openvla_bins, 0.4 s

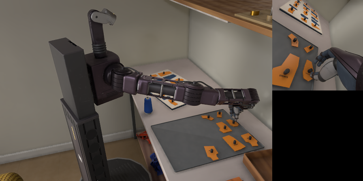R 498 133 1181, 8 87 49, 3 -49 87, 24, tips 12 21 105, 20 58 105, 5 58 105, -8 33 56, -18 33 50. Base. Camera 782, -8 -87 -49

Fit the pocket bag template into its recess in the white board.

129 141 135 128 128 128 75 128 128 128 128 128 128 128 128 128 128 128 128 128 128 128 128 128 128
